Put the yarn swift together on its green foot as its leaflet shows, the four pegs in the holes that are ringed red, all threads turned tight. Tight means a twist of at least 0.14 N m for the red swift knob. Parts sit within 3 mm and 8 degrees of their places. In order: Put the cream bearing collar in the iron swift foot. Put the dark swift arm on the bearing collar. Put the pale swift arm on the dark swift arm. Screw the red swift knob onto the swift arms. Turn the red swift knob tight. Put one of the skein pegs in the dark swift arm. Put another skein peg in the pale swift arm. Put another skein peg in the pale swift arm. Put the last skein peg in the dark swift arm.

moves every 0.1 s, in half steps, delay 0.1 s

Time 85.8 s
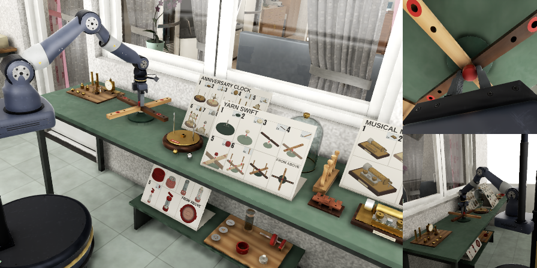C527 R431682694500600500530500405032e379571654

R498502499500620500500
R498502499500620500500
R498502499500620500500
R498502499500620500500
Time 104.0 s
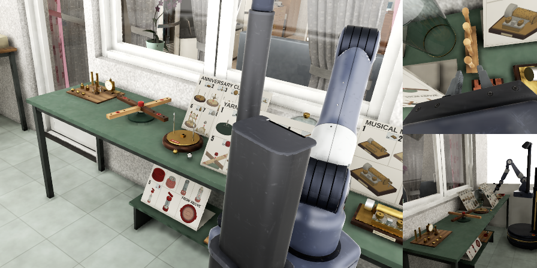C527 R632672531524581553591500458036e605546473

R519562537
R514552531
R510536520
R504516508
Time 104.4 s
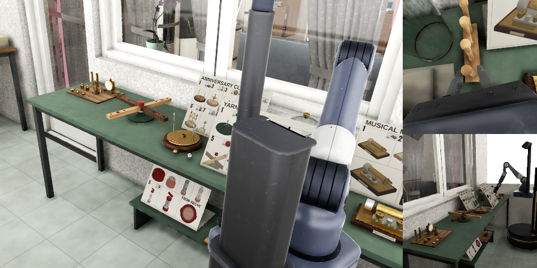C527 R635684539524582552591500458036e610557483

R502506501
hold
R500500497
R500500497501498498464
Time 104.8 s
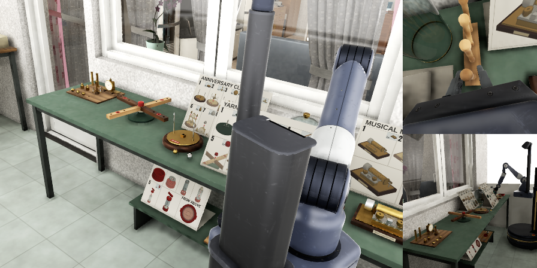C527 R636686540524581553591500458036e611559484

hold
R500502497500500500500
hold
hold
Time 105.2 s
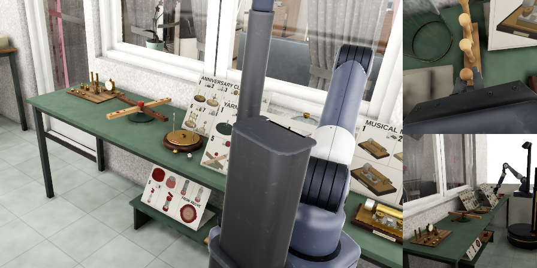C527 R636686540524581553591500458014e611559484

hold
R501496498
R501480498
R500456497
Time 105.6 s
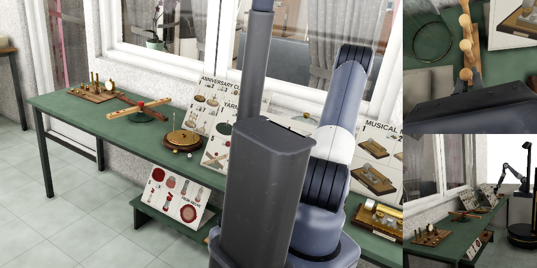C527 R636685540524581553591500458013e610559484

R500424497503500500500
R500398500504500498500
R499382502508500496500
R494376501512498494500
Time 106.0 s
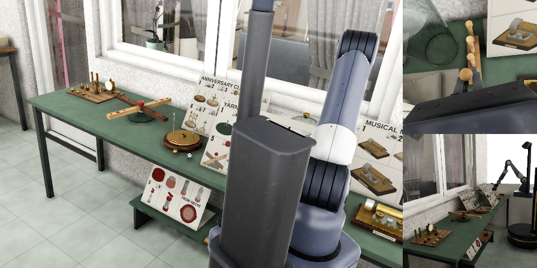C527 R636667541525580555591500458013e606548475

R489374501515498494500
R480374503515496494500
R463384502515492494500
R443396502512488494500
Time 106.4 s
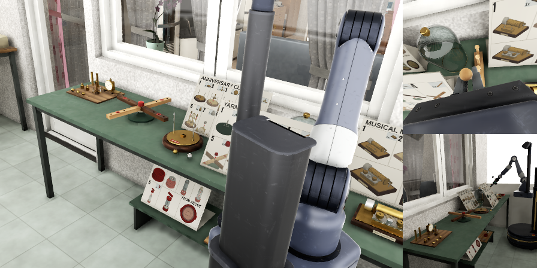C527 R633640541527572564592500461013e597535456

R412436503504482498500
R382472506496476502500
R369496510490472503500
R368504515489470504500
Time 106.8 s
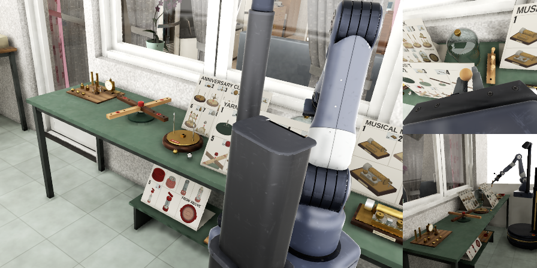C527 R613627542518571568597499474013e587529443

R367506522490468503500
R368506527490468503500
R371504537492470501500
R376504544493472502500
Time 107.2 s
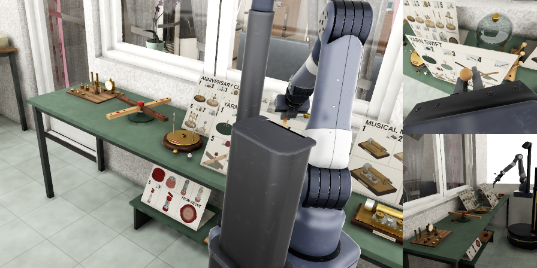C527 R585628547503576564600499497013e582529444

R380506552494474501500
R385504558496476502500
R390504564499480502500
R392504571500480500500
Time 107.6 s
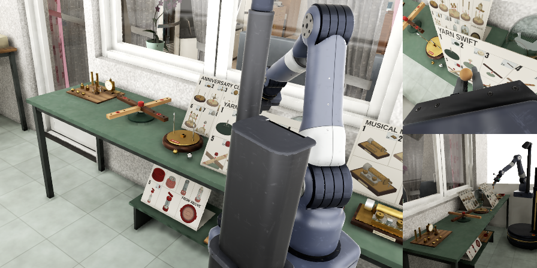C527 R560628558491579561599500515013e576532454

R398504578502482501500
R406508579503486502500
R421536570499488502500
R436562557496492499500
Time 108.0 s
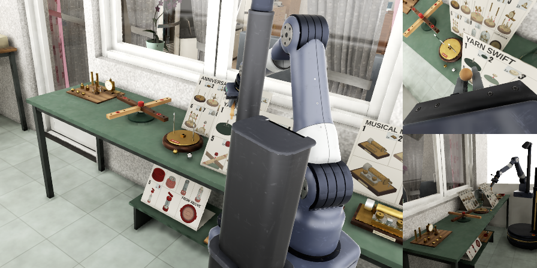C527 R538629575484579560597500526013e568540468

R462560536494496498500
R477546520496496499500
R492526507
R499510502500500500500
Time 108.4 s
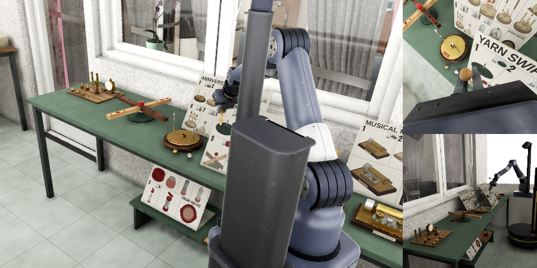C527 R531640582483581556595500530013e563550479

hold
hold
hold
B499503500
B497508500
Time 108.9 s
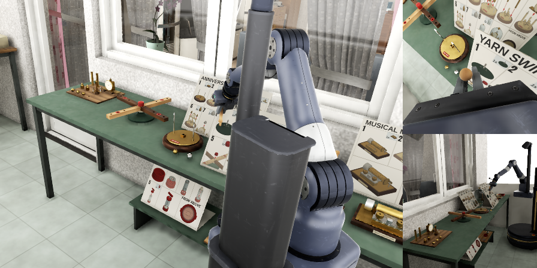C527 R530641582483581556596500529013e562551480

B495515500
B493521500
B491526500
B490532500
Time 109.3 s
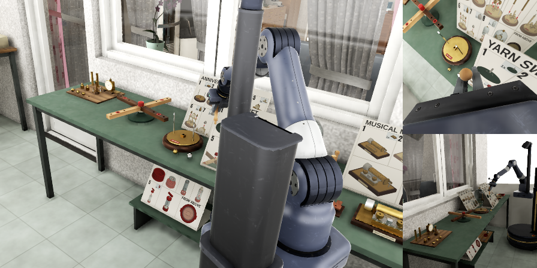C527 R524641587483581556596500529013e557551484

B488538500
B486542500
B484546500
B483552501
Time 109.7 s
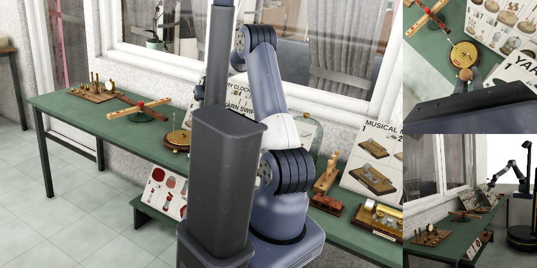C527 R510641596483581556596500529013e543551493

B482556501
B480560500
B479562500
B478565500
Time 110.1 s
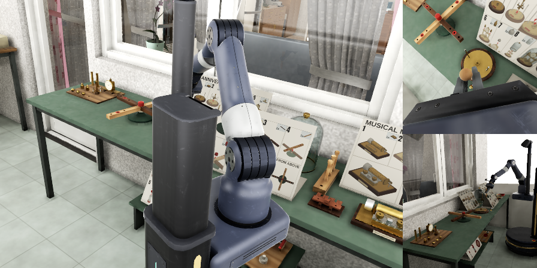C527 R488641611483581556596500530013e523551507

B478566500
B478568500
B477569501
B477571501
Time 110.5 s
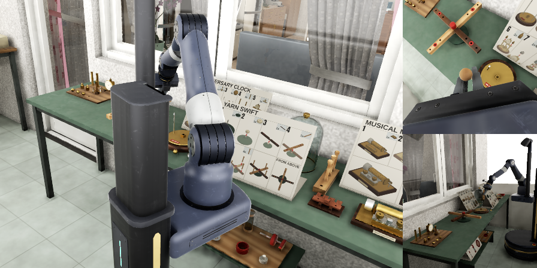C527 R462641627483581556596500530013e497551523

B477571500
B477570500
B476569500
B477567501
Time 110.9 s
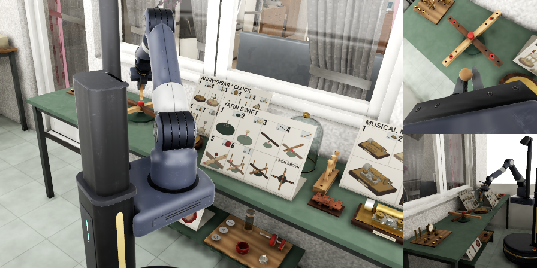C527 R435641645483581556595500530013e471551541

B479564501
B480562500
B480560500
B481556500
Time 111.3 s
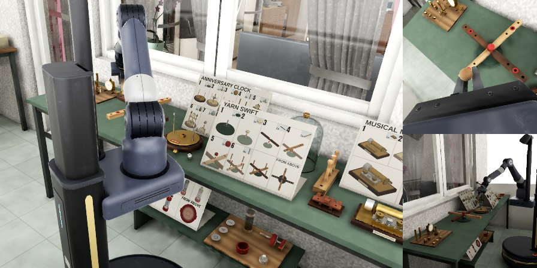C527 R411641661483581556595500530013e446551557

B483552500
B484548500
B486543501
B487539500
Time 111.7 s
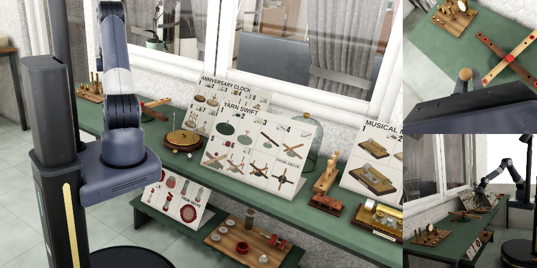C527 R391641674483581556595500530013e426551570

B489533500
B491527500
B493521500
B495515500
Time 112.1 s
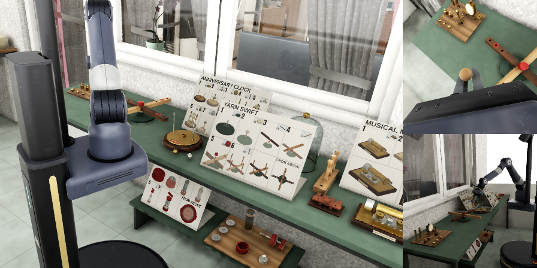C527 R379641682483581556595500530013e413551579

B497509500
hold
hold
R504502501
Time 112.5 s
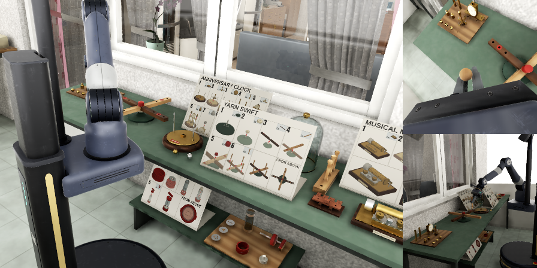C527 R377641684483581556595500530013e409551582

R511512516500502500500
R524524534498506499500
R543540559496510499500
R557552580497512500500
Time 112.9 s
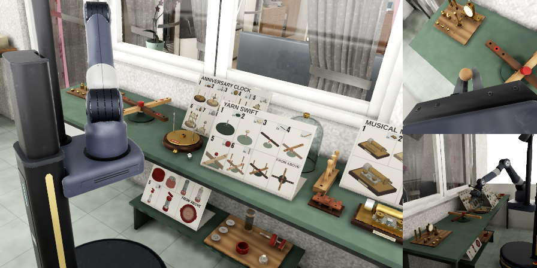C527 R380644689485582555596499527013e409554585

R566560591497514500500
R565560593500514500500
R563558592503512500500
R561554585504510501500
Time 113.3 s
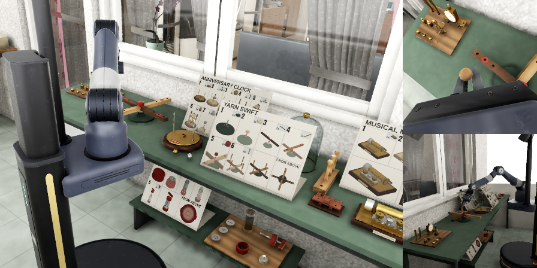C527 R394656709490583555598500518013e413571599

R547540564504508501500
R530526543507506501500
R512510520
hold
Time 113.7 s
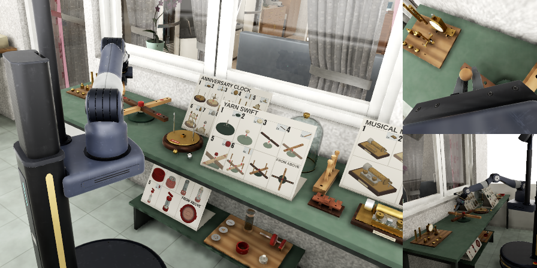C527 R403664722493581558599500513013e417590608

hold
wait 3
R498500499
hold
R498500499
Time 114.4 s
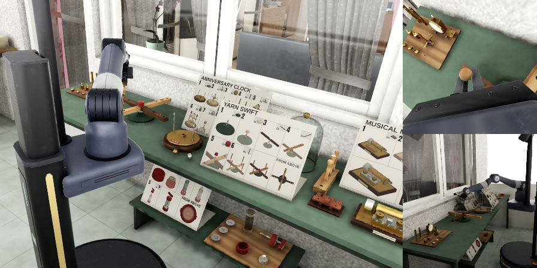C527 R403664722493581558599500512013e417591608

hold
hold
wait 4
R504506495
R506514495500502500500
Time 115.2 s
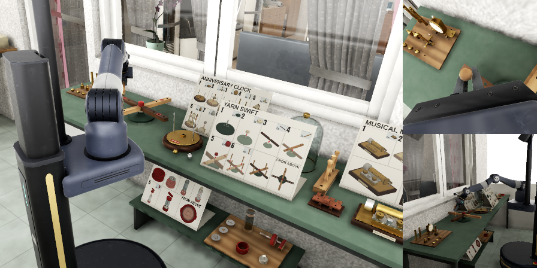C527 R402664722493581558599500513013e417591608

R505518496
R502520497
R501518496
R501518496
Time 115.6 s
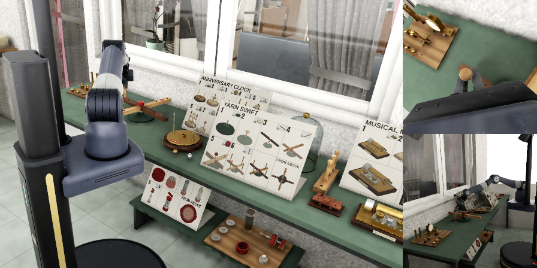C527 R403668722493581558599500512013e417592609

R500512497
R500506500
R501502498
hold
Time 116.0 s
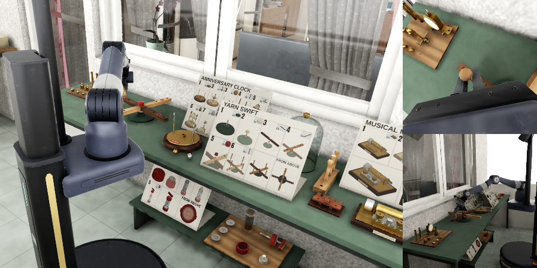C527 R403670722493581558599500512013e417594609

hold
R500500497
R500502497
R500508497
R500516497
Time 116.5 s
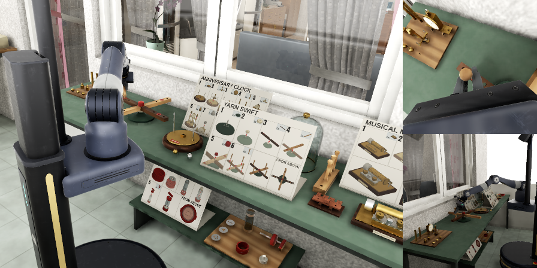C527 R403671722493581558599500512013e417594609

R500516497
R501510498500500500523
R501504498
R500502497
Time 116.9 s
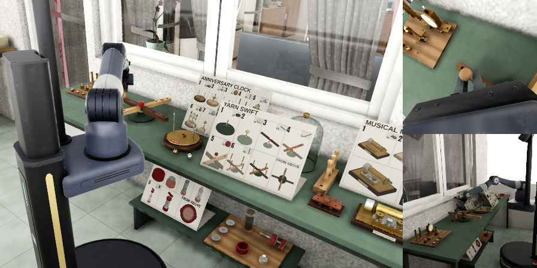C527 R403673722493581558599500512017e417595609

hold
hold
hold
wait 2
R503486487
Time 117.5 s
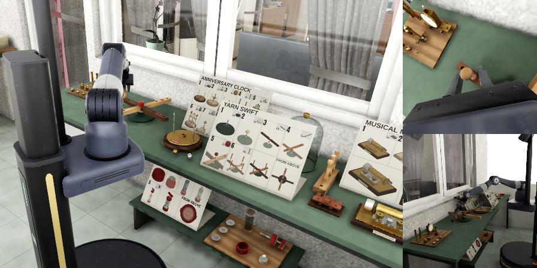C527 R403674722493581558599500512036e417596610

R505468474
R511444453500500500500
R520438432497502500500
R539454411494504501500
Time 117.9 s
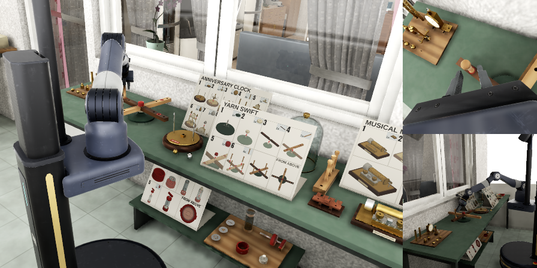C527 R405665715493581558599500512036e418585606

R557484397491508498500
R568498393493510499500
R568502396496510499500
R569502394497510500500
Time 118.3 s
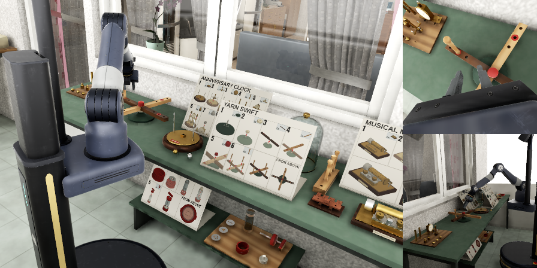C527 R417661693497584555600500506036e422564596

R569502394498512499500
R569502394500514500500
R568504396503514500500
R568502399503514500500
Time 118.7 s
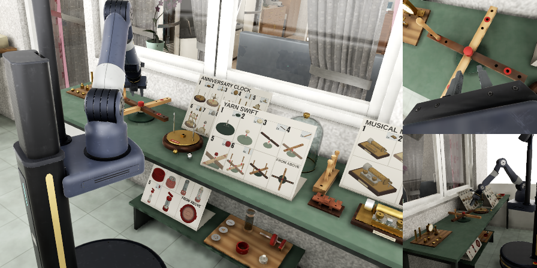C527 R432661671502583555600500497036e429551585

R567502400503514500500
R557502417503514500500
R546502434503512500500
R541502443503510500500
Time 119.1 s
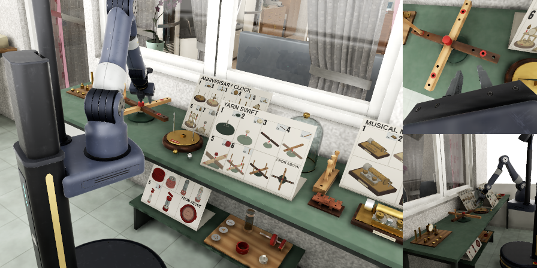C527 R444662652507582557599500487036e434543575

R545502436501512498500
R558500419501518498500
R566502405501522498500
R569502401501522498500
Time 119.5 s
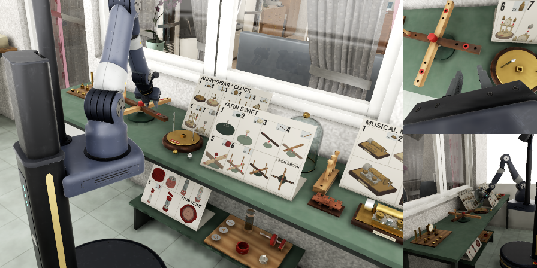C527 R455662636514581557597500476036e438539569

R558502416501520498500
R543502437501516498500
R528502461500510500500
R515504481
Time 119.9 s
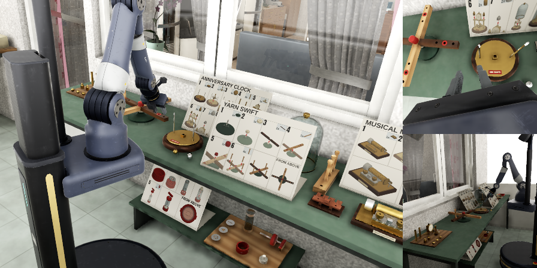C527 R465662621522580556593500464036e443536562

hold
hold
hold
hold
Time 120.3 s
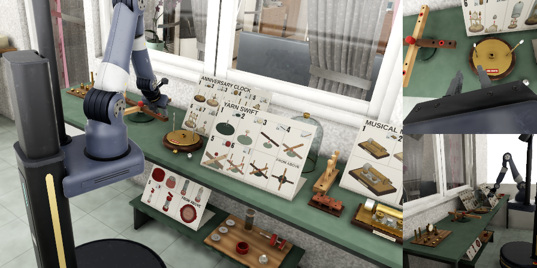C527 R467662620522580555593500463036e444536561

hold
hold
R500502500
hold
R501502498
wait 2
B501498500
B502494500
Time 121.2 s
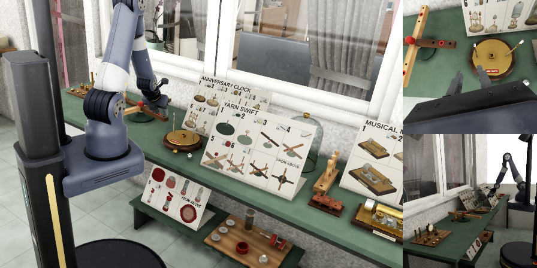C527 R467662620522581555593500463036e444536561

B504487500
B507481500
B509475500
B510470500
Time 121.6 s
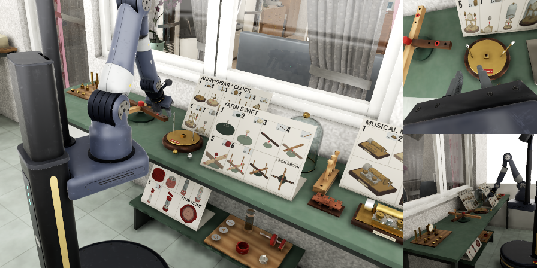C527 R472662616522580555593500463036e448536558

B512465500
B514459500
B516454500
B518450500
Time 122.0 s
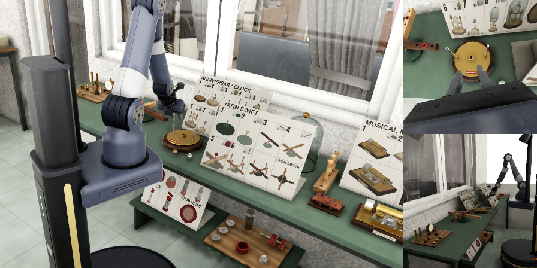C527 R487662607522581555593500463036e462536550

B519447501
B520443501
B521440500
B522436500
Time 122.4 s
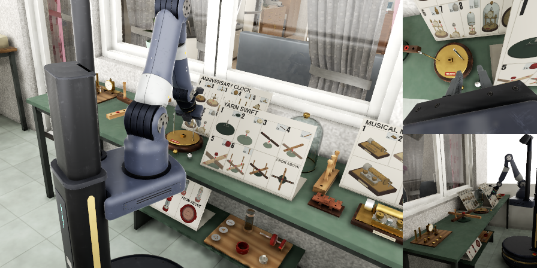C527 R508662594522581555593500463036e482536537

B523434500
B524432500
B524431500
B524430500
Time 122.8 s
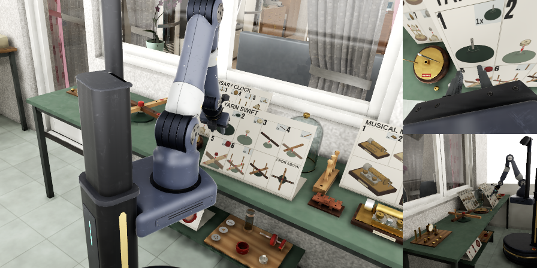C527 R533662577522581555593500463036e507536521

B524429500
B525430501
B524431501
B524432500
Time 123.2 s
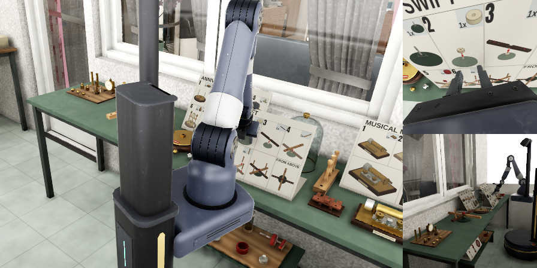C527 R560662560522580555593500463036e534536504

B523434500
B522437500
B521439500
B520442500
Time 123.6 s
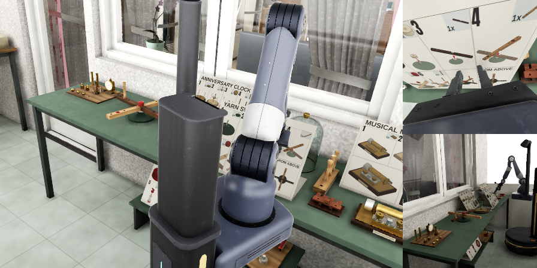C527 R586662544522580555593500463036e560536487

B519445500
B517450500
B516454500
B515459500
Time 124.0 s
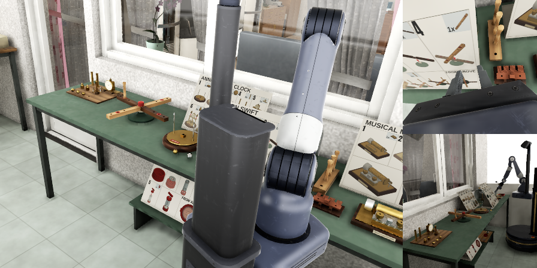C527 R606662531522581555593500463036e581536474

B513464500
B511469501
B509474501
B507481500
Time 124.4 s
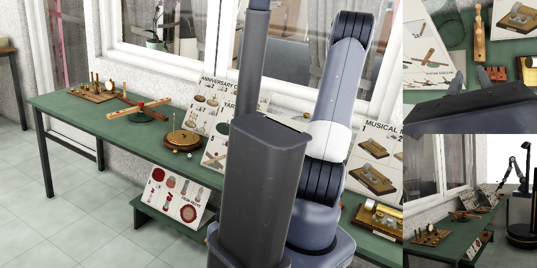C527 R620662522522580555593500463036e595536465

B505486500
B502492500
hold
hold
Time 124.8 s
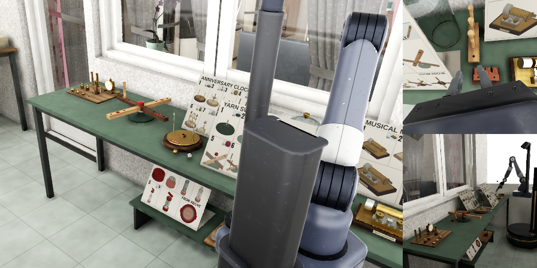C527 R624662519522580555593500463036e601536461

hold
hold
R513508515
R527518537500502500500
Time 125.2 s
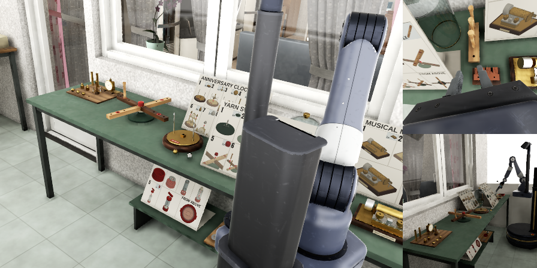C527 R624662520522580555593500463036e601536461

R545530563500504500500
R558538581499506502500
R561554591
R555566586500504500500
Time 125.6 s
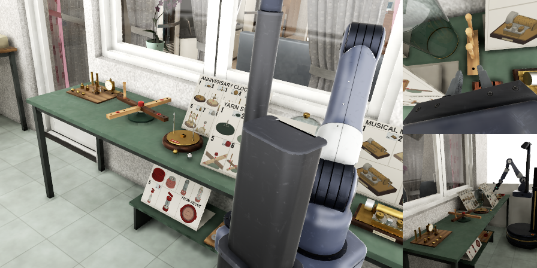C527 R634669535523581554592501460036e607543471

R541570568
R527564549
R515548532
R508532519
